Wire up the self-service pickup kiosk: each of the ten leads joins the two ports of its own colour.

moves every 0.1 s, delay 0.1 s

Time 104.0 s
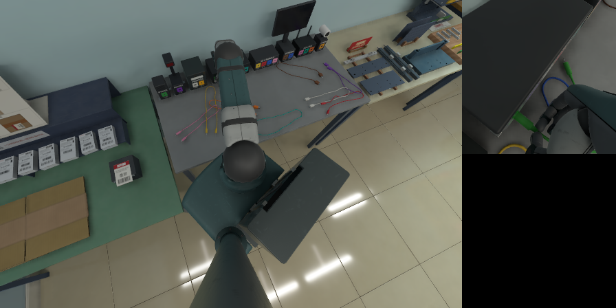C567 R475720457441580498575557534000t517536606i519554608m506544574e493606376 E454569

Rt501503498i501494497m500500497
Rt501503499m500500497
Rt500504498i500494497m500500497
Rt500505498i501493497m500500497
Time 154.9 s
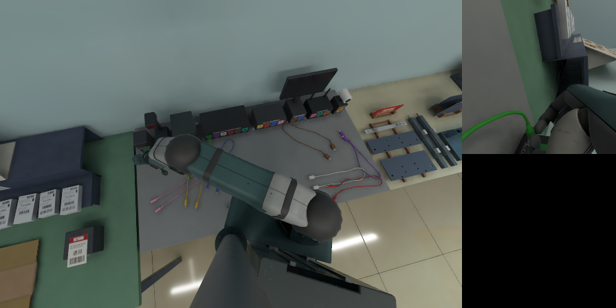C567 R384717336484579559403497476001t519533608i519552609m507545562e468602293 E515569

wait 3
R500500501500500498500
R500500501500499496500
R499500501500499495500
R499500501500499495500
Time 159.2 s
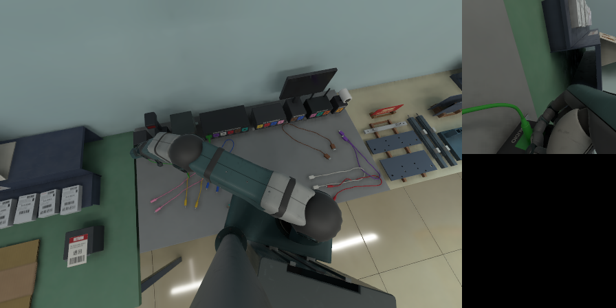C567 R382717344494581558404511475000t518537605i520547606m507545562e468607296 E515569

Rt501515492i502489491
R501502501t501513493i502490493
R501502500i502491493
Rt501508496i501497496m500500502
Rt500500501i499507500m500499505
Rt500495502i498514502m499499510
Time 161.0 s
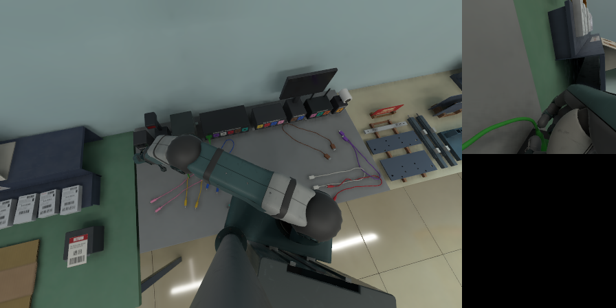C567 R385719338493581558404511473007t518531607i518563607m506544574e468605294 E515569

Ri501495500
Ri500494500
Rt500501500i500494500
Rt500502500i501495500
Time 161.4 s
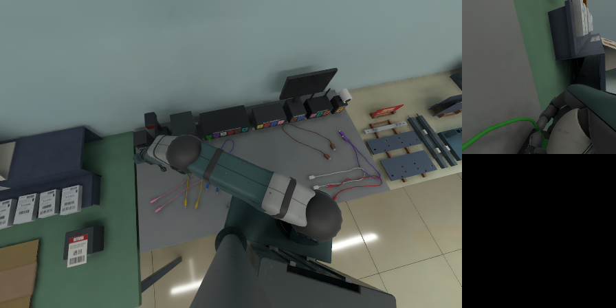C567 R385719338493581558404511473000t518536607i519557608m506543574e468605294 E515569

Rt500500499i501497498
Rt500506496i501492495m500500497
Rt501510494i502489493
Rt501508496i502490495m500500497
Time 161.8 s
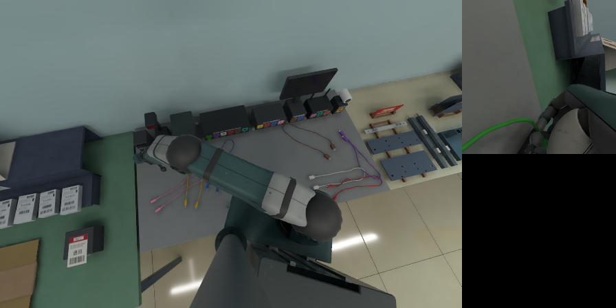C567 R385719338493582558404511473000t518536606i519554608m506543574e468605294 E515569

Rt501507497i502492496m500500497
Rt501508496i502491495m500500497
Rt501509495i502490494m500500497
Rt500508496i500491494m500500497
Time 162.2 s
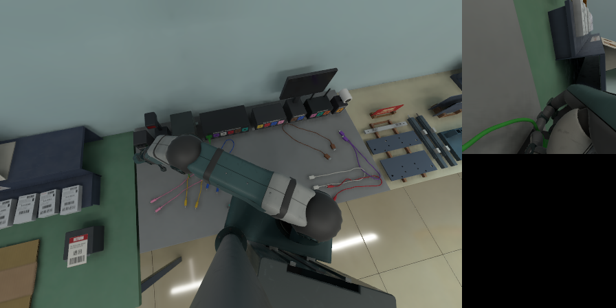C567 R385719338493582558404511473000t518537606i521553608m506543569e468605294 E515569

Rt500509495i501490493m500500497
Ri502490494m500500497
R500499500t501510495i502489493m500500497
R500499501t501511494i502488492m500501498
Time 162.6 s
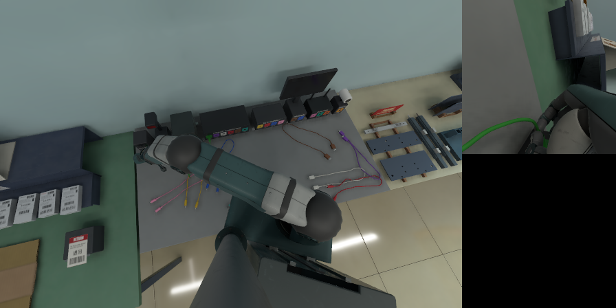C567 R385719338493582557404511473000t518538606i519553608m506544566e468605294 E515569

Rm500501498
R500499502t500510495i501489493m500501499
R499499504i502488493
R499499506
R498499507500501501500t501510495
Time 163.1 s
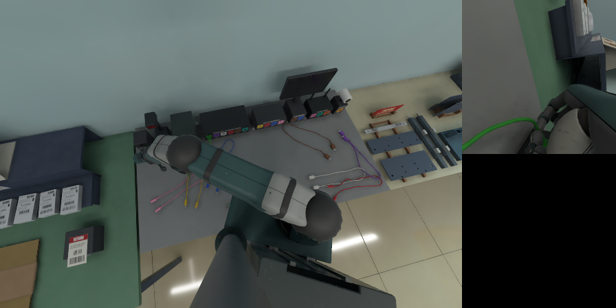C567 R385719339493582558404511473000t518538605i520553608m506545563e468605294 E515569

R497498509
R497498511500501501500
R497498512
hold
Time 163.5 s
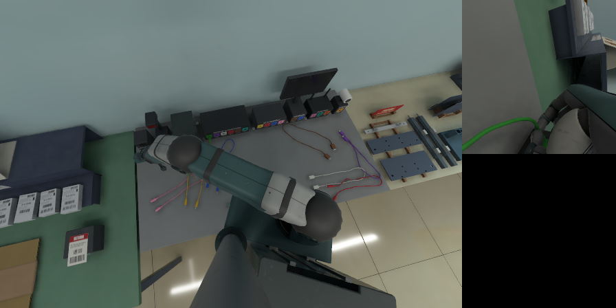C567 R385720340494582558404511474000t519538605i519552607m506545563e468606295 E515569

R496497511500501501500
R498497511
R500496511
R499496511
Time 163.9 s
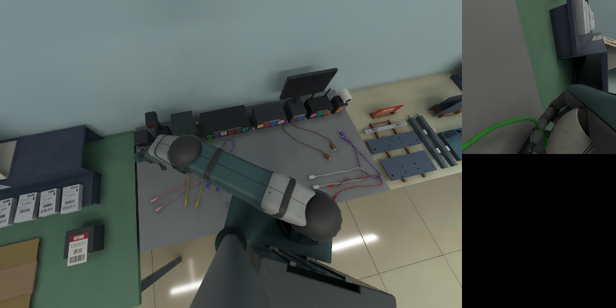C567 R386720341494581558404512474000t519538605i519552606m506545563e468606296 E515569

R497496511
hold
hold
R498496504
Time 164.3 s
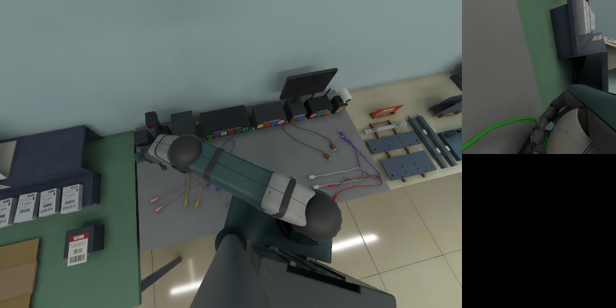C567 R386720341494581558404512474000t519538604i519553605m506545563e468606296 E515569

R500496499500500501500i502489496
R500497499t500506497i501494498m500500502
R500497500t499498500i499503500m500500504
R499497500t499492501i499509501m500498508
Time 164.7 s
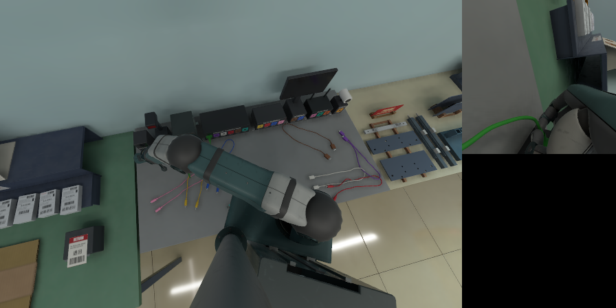C567 R386720339493581558404512473000t519539605i519554606m506545563e469605295 E515569

Rt499490502i499509501m500499509
R497497499500500501500t500493501i499509502
Rm500500502
R498500498i499503501m500500501
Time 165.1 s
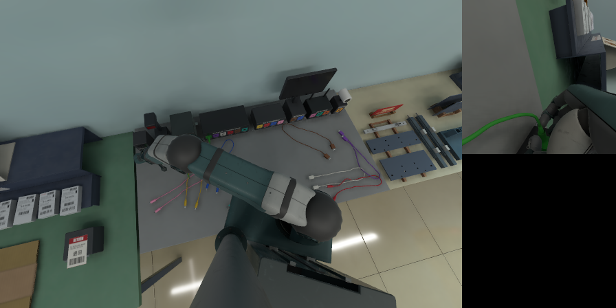C567 R386719339493581558404511473006t518531606i519561606m506543572e468605294 E515569

Ri500499500m500500501
Ri500498500
hold
R501497498
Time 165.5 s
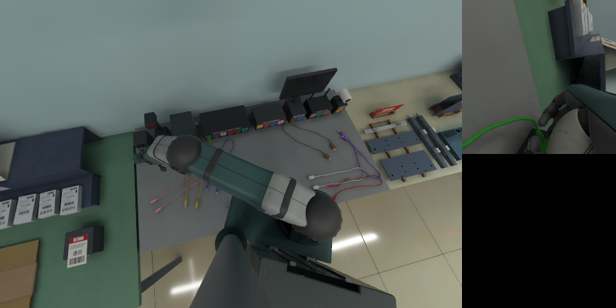C567 R385719338493581558404511473010t518530606i518565608m506543574e468605294 E515569

R501494496
R502491495500499500500
R502490493
R501486490500499500500
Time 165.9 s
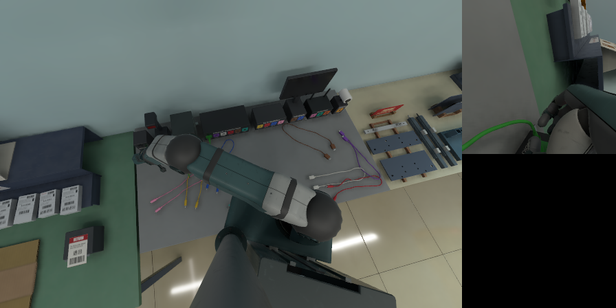C567 R385718337493581558404511473009t518530606i518564608m506543574e468602293 E515569

R502484487500498500500
R502483487500498500500
R503485487
R502488489500499499500
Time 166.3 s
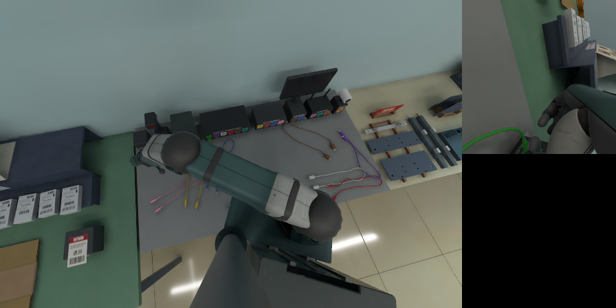C567 R386712333491581558405511471009t518530606i518564608m506543574e468595291 E515569

R502489491500499500500
R501493495500499500500
hold
hold
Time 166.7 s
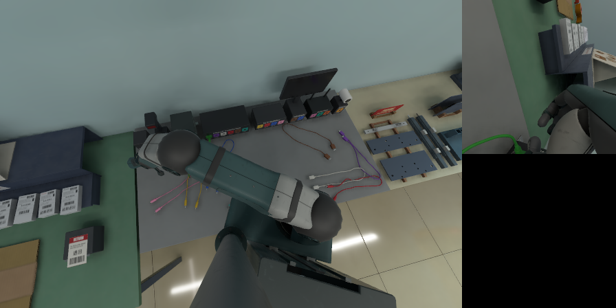C567 R387707329490581557406511469009t518530606i518564608m506543574e469590289 E515569

R508499497492507499500t499498500i499502500
R517497494485515498500
R521495492482519497500i500502500
R521496492482520497500
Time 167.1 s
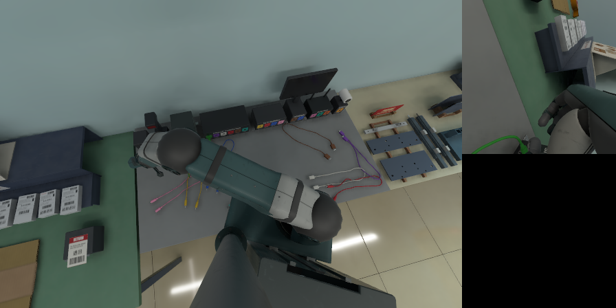C567 R390707327496587550403509477011t517528606i517566608m506543574e470587289 E515569

R521497493482521497500
R522497493483522496500
R522497493484522496500
R522497493484523496500
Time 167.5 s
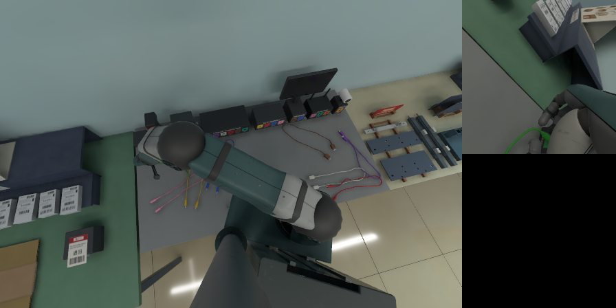C567 R399706323511596525401511504012t517528606i518567608m506543574e472582290 E515569

R522497492485524496500
R523497492485524495500
R523497492486525495500
R523498492486525495500
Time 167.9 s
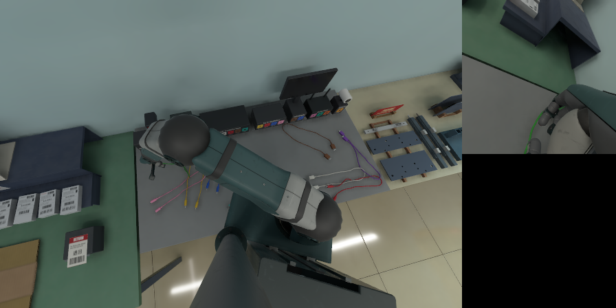C567 R408705318521598498408520533012t517528606i518567608m506543574e474577291 E515569

R523498492487526494500
R523499492488526494500
R523499492489526494500
R523499492490526493500
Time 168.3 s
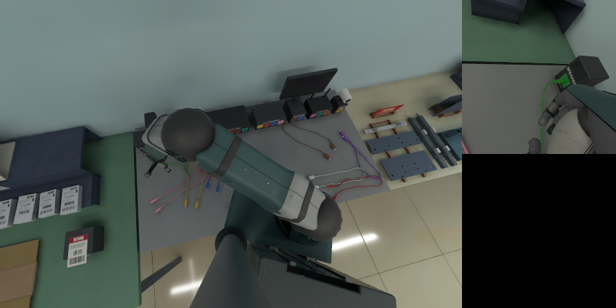C567 R418704314522593472427535559012t517528606i518567608m506543574e476574291 E515569

R524499491490527493500
R523499492491527493500
R524499491492527492500
R523500491493525492500
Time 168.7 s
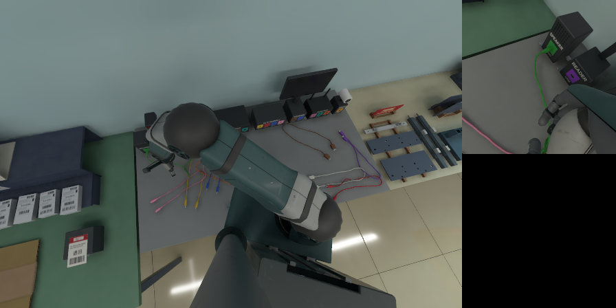C567 R427703310516586452457550575012t517528606i518567608m506543574e479570292 E515569

R515500494495517494500
R508500497498510496500
R506500498498508497500
R510500496498511496500
